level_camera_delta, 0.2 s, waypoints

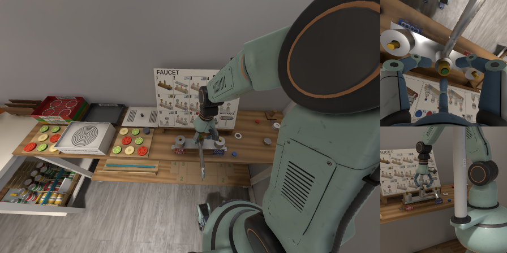R 53 565 322, -8 99 -9, -99 -7 11, 50, tips 0 -33 134, 29 17 134, -29 16 133. Base. Camera 689, 0 83 57, 100 0 0

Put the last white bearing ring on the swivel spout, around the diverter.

R518468504501505499499t500500500i500500500m499501500 B500500500
